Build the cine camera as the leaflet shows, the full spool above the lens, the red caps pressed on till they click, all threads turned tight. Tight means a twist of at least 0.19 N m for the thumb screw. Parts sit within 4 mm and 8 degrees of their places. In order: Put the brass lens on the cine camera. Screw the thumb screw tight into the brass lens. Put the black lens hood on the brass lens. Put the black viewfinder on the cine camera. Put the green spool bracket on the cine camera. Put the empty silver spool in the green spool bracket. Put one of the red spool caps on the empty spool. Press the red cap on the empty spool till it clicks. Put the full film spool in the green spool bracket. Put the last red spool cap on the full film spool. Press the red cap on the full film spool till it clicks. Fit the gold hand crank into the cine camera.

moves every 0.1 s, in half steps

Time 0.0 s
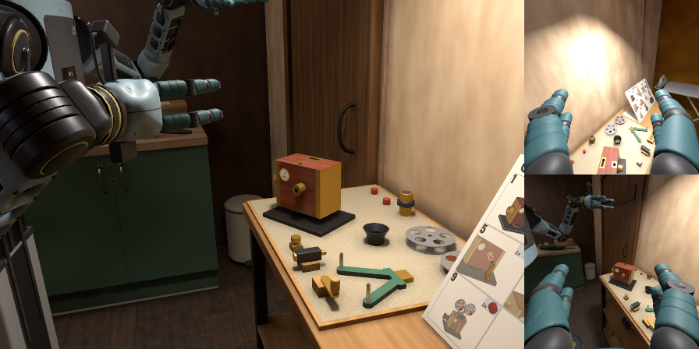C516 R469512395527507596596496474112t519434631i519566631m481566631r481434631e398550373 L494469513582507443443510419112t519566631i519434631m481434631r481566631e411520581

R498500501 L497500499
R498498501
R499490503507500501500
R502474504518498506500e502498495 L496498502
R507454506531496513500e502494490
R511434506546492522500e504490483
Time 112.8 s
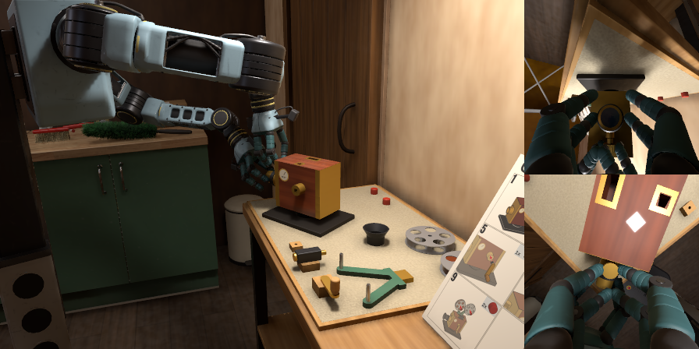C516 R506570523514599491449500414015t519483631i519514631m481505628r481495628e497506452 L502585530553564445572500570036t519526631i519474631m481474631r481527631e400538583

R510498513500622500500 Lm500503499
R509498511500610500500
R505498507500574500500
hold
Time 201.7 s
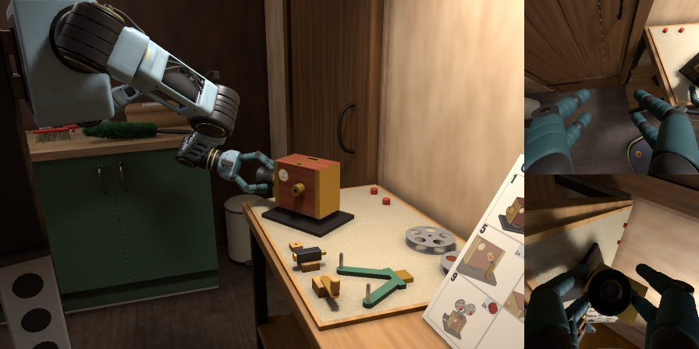C516 R501584532593532483536413534064t519460631i519540631m481524632r481473632e475529480 L469554600564576506510499401058t519537631i519463631m481463631r481537631e362540592

R511496491506502504500
R511496491504502505500
R497500497500500500500
R497500497500500500500
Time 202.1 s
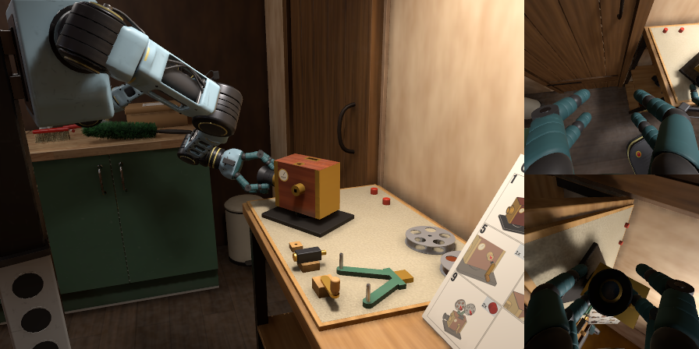C516 R501583532592534483538413532064t519460631i519540631m481524632r481474632e476528478 L468554600564576506510499401058t519537631i519463631m481463631r481537631e362540592

R497500497499500498500
hold
hold
hold
R498500496501500502500
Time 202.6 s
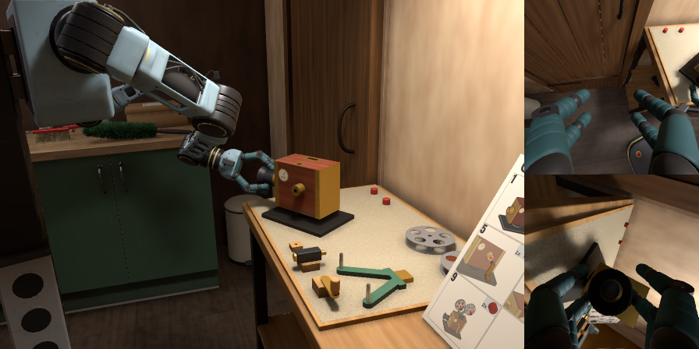C516 R501583532593533482538413532064t519460631i519540631m481524632r481474632e476529479 L469554600564576506510499401058t519537631i519463631m481463631r481537631e362540592

hold
R500498496503502503500
R503498497503504503500
R507498495503506503500
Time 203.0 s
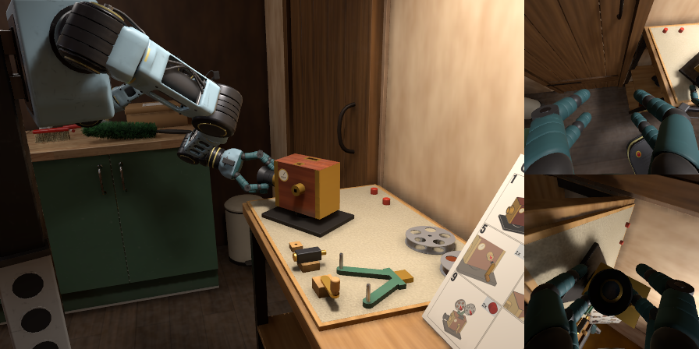C516 R501583532592535482539413530064t519460631i519540631m481525632r481474632e476528478 L469554600564576506510499401058t519537631i519463631m481463631r481537631e362540592

R506498493503506503500
R508498492503504503500
R508498492503504503500
R500498496500500500500
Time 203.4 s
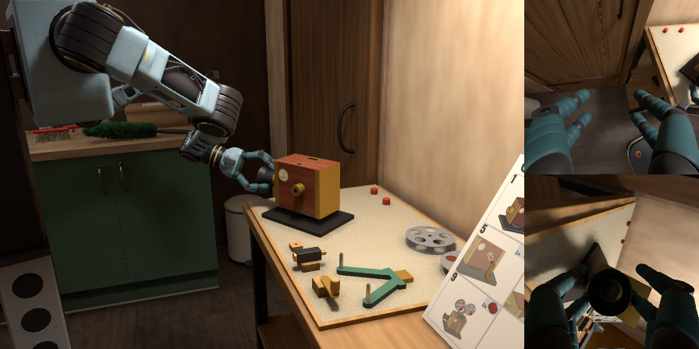C516 R502583532591537480541413528064t519460631i519540631m481524632r481474632e476528478 L468554600564576506510499401058t519537631i519463631m481463631r481537631e362540592

hold
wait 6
R502500495
R504500494
R505500491499500498500
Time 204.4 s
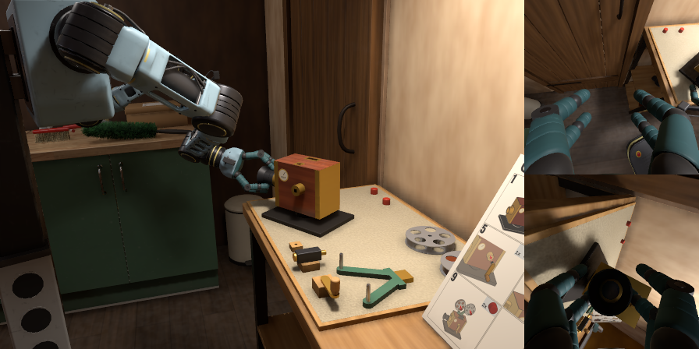C516 R502583532591536480541413529064t519460631i519540631m481524632r481474632e476529478 L468554600564576506510499401058t519537631i519463631m481463631r481537631e362540592

R509500490499498498500
R511500489
R500498496500500500500
hold
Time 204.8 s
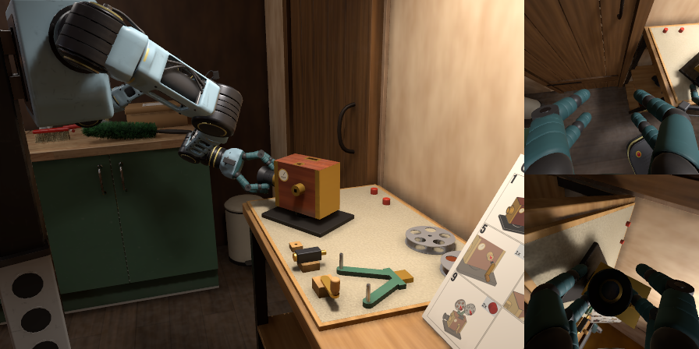C516 R502583531592536481540413530064t519460631i519540631m481524632r481474632e477529478 L468554600564576506510499401058t519537631i519463631m481463631r481537631e362540592

hold
hold
hold
R500500496
hold
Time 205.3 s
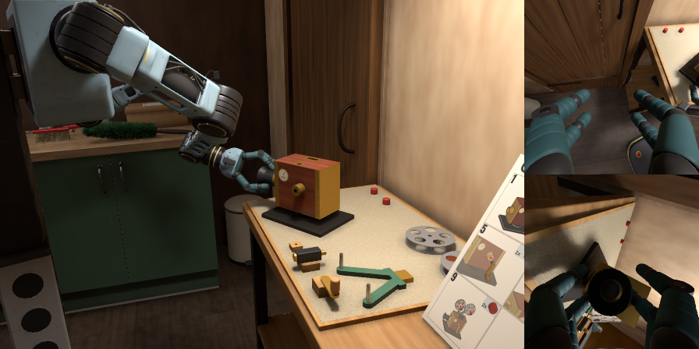C516 R502583532591536481540413530064t519460631i519540631m481524632r481474632e476529478 L469554600564576506510499401058t519537631i519463631m481463631r481537631e362540592

R499500498499498498500
R496500500
R493500503
R488500507
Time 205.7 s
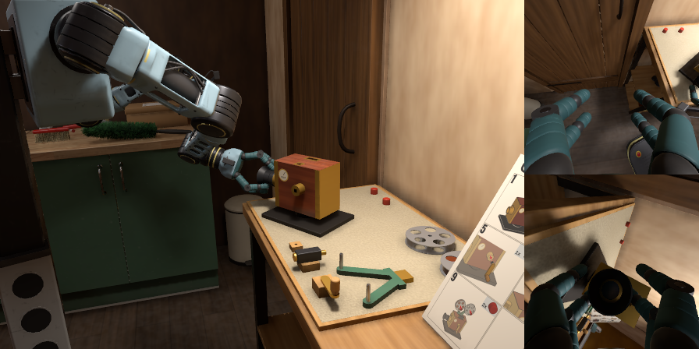C516 R501583532592535481539413530064t519460631i519540631m481524632r481474632e476529479 L469554600564576506510499401058t519537631i519463631m481463631r481537631e362540592

R484500513
R482500514
R482500514
R482500514
